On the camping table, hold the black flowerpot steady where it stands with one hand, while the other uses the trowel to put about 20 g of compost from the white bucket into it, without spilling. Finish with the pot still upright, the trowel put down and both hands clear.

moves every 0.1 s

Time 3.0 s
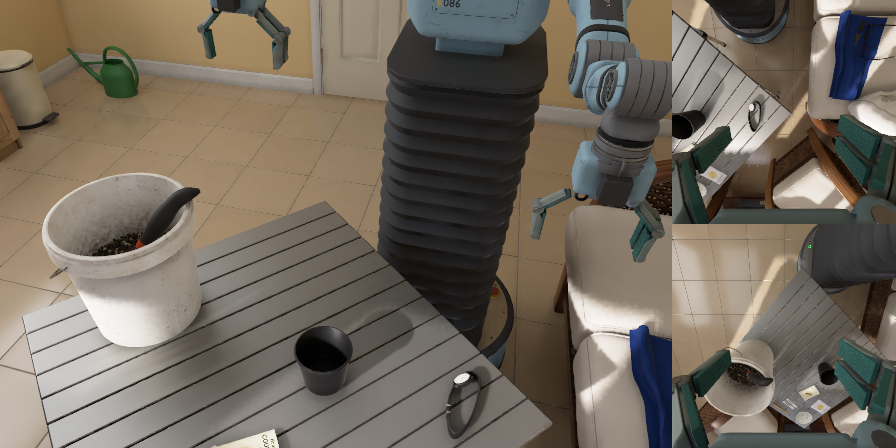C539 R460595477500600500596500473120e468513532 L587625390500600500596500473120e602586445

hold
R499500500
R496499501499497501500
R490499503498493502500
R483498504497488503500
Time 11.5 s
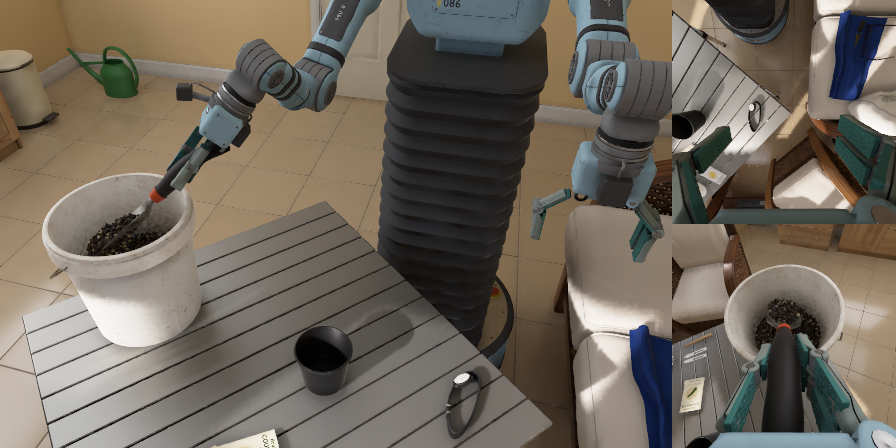C539 R435627438436575482487513598030e487616497 L587625390500600500596500473120e602586445

R506491503485513501500
R506492503484513500500
R506491503484512500500
R505492502485511500500
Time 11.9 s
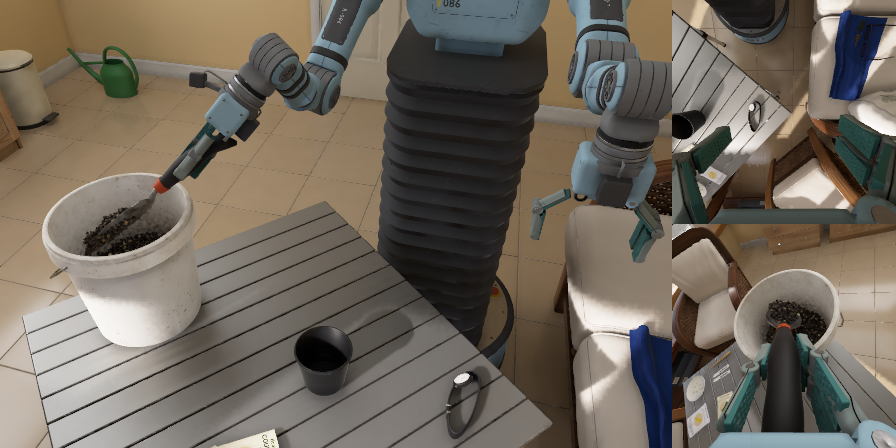C539 R438624439433570477504534594030e489619500 L587625390500600500596500473120e602586445

R505492502484512499500
R505492502484512499500
R505492502484511499500
R505492502484511499500
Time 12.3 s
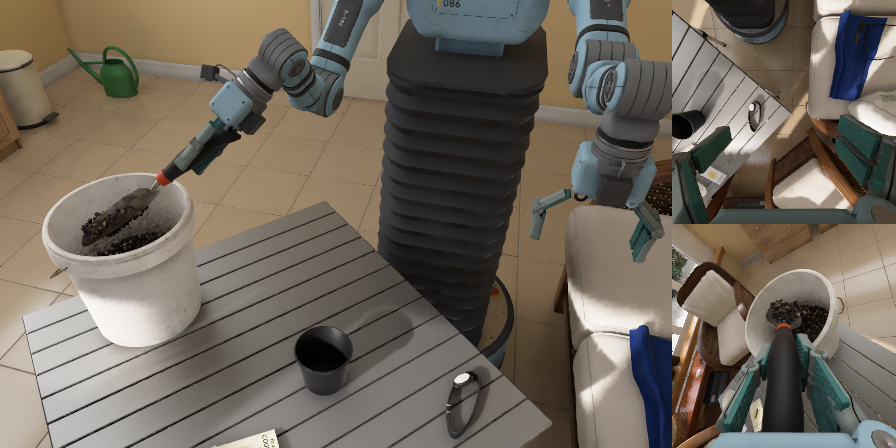C539 R440621440431566472519554582030e491621501 L587625390500600500596500473120e602586445

R505493503484511499500
R505493502484511498500
R505493502484511498500
R504493502485511498500
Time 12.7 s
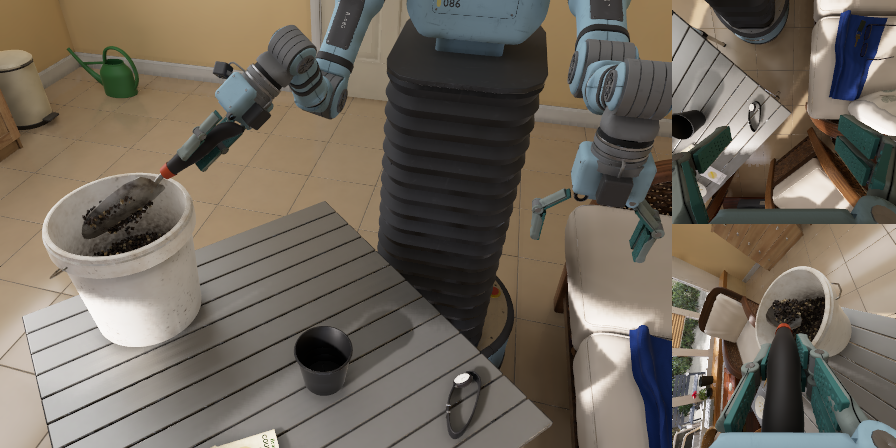C539 R442619441428562469533570563030e493623503 L587625390500600500596500473120e602586445

R504494502487509499500
R503495501490507499500
R502497501493505500500
R501498500
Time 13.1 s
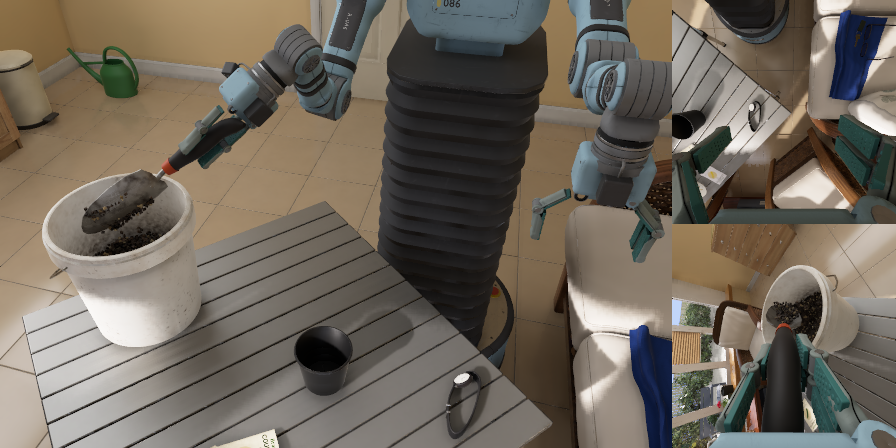C539 R443617441426559468540577550030e495624503 L587625390500600500596500473120e602586445

hold
R501499500500500500500
R501499501
hold
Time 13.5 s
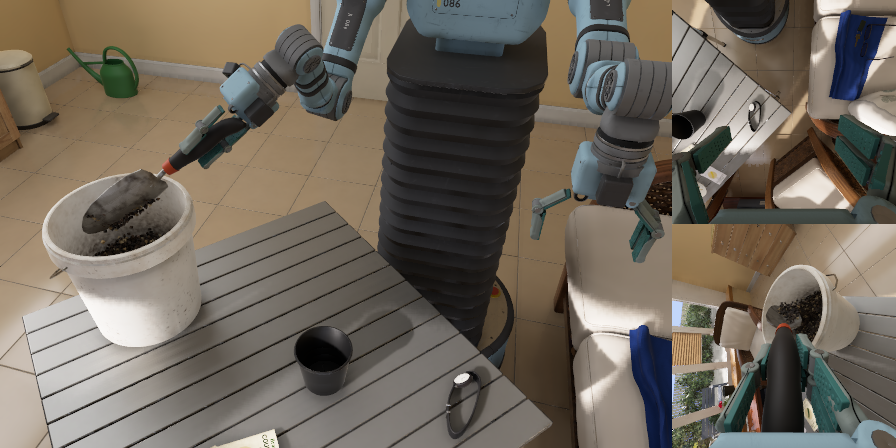C539 R443617441426559468540577550030e495624503 L587625390500600500596500473120e602586445

hold
hold
hold
hold
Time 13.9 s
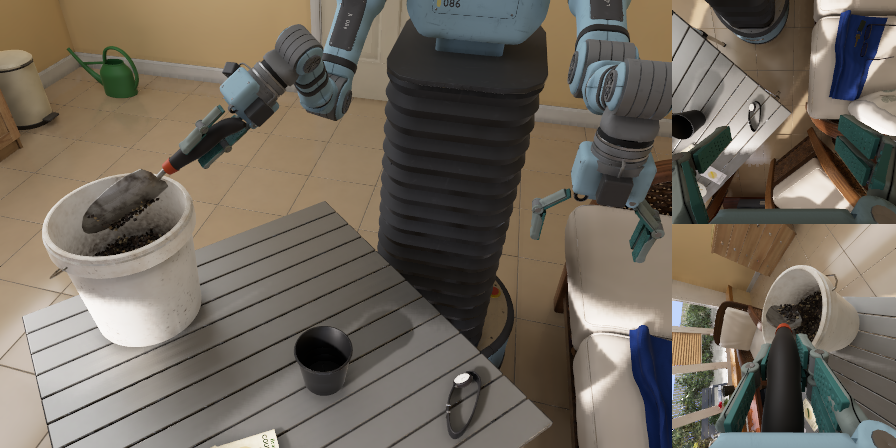C539 R443617441426559468540577550030e495624503 L587625390500600500596500473120e602586445

hold
hold
hold
hold
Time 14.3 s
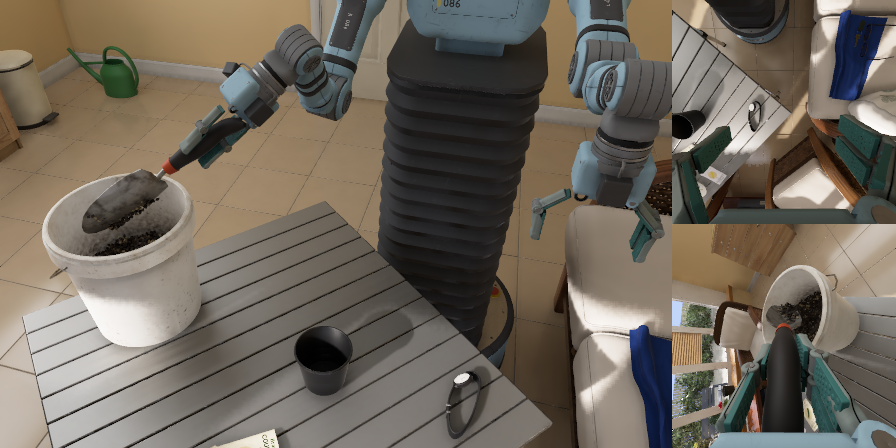C539 R443617441426559468540577550030e495624503 L587625390500600500596500473120e602586445

hold
hold
hold
hold
